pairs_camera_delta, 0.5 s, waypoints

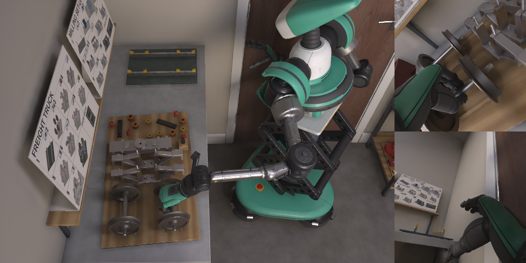R 252 -361 1865, -98 20 4, -19 -77 -61, 96, tips 15 -12 123, 21 106 124, 4 106 125, -13 107 122, -28 104 102. L -89 251 1362, 1 61 79, 100 -1 -1, 1, tips 17 -39 123, 22 -56 125, 4 -54 125, -13 -55 121, -28 -53 109. Base. Camera 1299, -1 -61 -79

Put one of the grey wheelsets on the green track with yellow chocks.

R: position x=+1 y=-1 z=+1 rotation rx=-0.1 ry=-0.1 rz=+0.1 thumb thumb_x=+0 thumb_y=+0 thumb_z=+0 index index_x=+0 index_y=+0 index_z=+0 middle middle_x=+0 middle_y=+0 middle_z=+0 ring ring_x=+0 ring_y=+0 ring_z=+0 little little_x=+0 little_y=+0 little_z=+0 | L: position x=+1 y=-76 z=-47 rotation rx=-0.1 ry=-0.3 rz=+0.6 grip=-1 thumb thumb_x=+3 thumb_y=-31 thumb_z=-17 index index_x=-2 index_y=+17 index_z=-7 middle middle_x=+0 middle_y=+8 middle_z=-4 ring ring_x=+1 ring_y=+4 ring_z=-2 little little_x=+0 little_y=+2 little_z=-1 | base forward=+0 left=+0 turn_left=+0.0
